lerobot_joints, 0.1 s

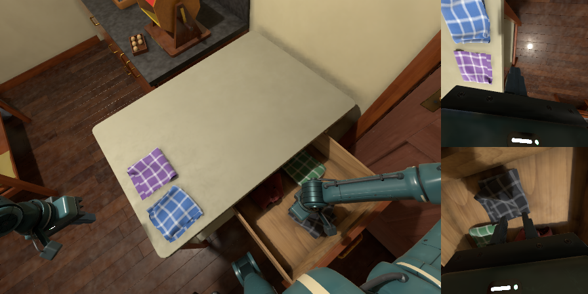R joints 27 90 -85 122 50 -53 46, 178 -420 761, -10 -11 -99, -6 99 -11, 31. L joints 74 36 -76 93 83 -87 50, 490 124 957, 0 -17 -99, 10 98 -17, 0. Torso joints 431. Base. Camera 209 -175 1505, 41 -17 -90, -56 -83 -9
{"right_j1.pos": 27.2, "right_j2.pos": 90.3, "right_j3.pos": -85.2, "right_j4.pos": 122.4, "right_j5.pos": 50.1, "right_j6.pos": -52.8, "right_j7.pos": 46.1, "right_grip.pos": 28, "left_j1.pos": 74.1, "left_j2.pos": 35.6, "left_j3.pos": -76.0, "left_j4.pos": 93.2, "left_j5.pos": 83.0, "left_j6.pos": -87.3, "left_j7.pos": 49.8, "left_grip.pos": 0, "t1.pos": 431.3, "forward.pos": 0.0, "left.pos": 0.0, "turn_left.pos": 0.0}

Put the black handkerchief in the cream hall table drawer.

{"right_j1.pos": 26.5, "right_j2.pos": 91.4, "right_j3.pos": -85.2, "right_j4.pos": 115.7, "right_j5.pos": 59.5, "right_j6.pos": -48.3, "right_j7.pos": 34.9, "right_grip.pos": 32, "left_j1.pos": 74.1, "left_j2.pos": 35.6, "left_j3.pos": -76.0, "left_j4.pos": 93.1, "left_j5.pos": 83.0, "left_j6.pos": -87.3, "left_j7.pos": 49.8, "left_grip.pos": 0, "t1.pos": 431.3, "forward.pos": -0.1, "left.pos": 0.1, "turn_left.pos": 0.0}
